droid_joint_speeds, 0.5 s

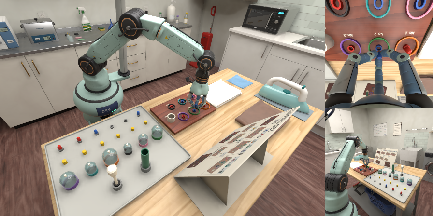R joints -35 37 70 -6 65 -23, 477 347 68, -1 1 -100, 50 87 0, 8, tips 0 -11 146, 11 6 146, -10 6 146. Torso joints 204. Base. Camera 872 -198 588, -60 47 -65, 60 80 4

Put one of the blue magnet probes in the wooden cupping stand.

[0.01, 0.02, 0.05, 0.00, -0.08, 0.00, 1.00, 0.000, 0.000, 0.000, 0.000, 0.000, 0.000, 0.000, 0.000, 0.000, 0.000, 0.000, 0.000, 0.000]
